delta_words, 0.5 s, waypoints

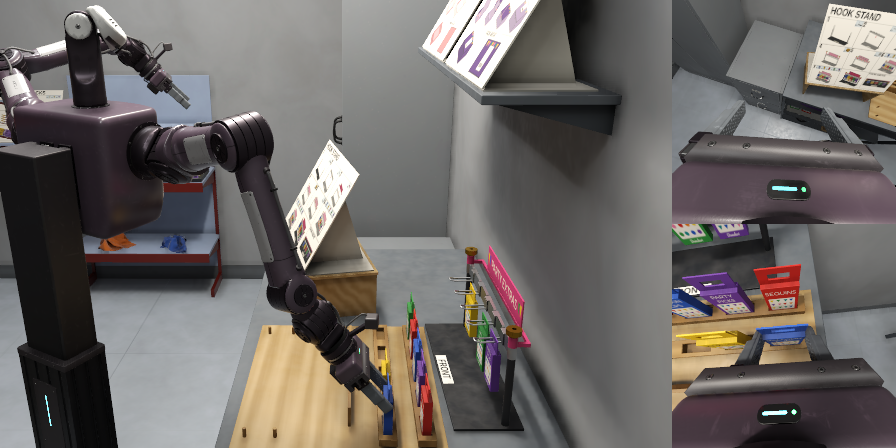R 92 737 1086, 64 77 -2, -3 0 -100, 58. L -465 317 2030, 68 72 16, 23 0 -97, 110. Base. Camera 827, 0 33 94, 100 0 0

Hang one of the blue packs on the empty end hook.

R right 2 up 22 away 1 tipaway 0 close 3 L left 1 up 1 tipaway 0 B500501500
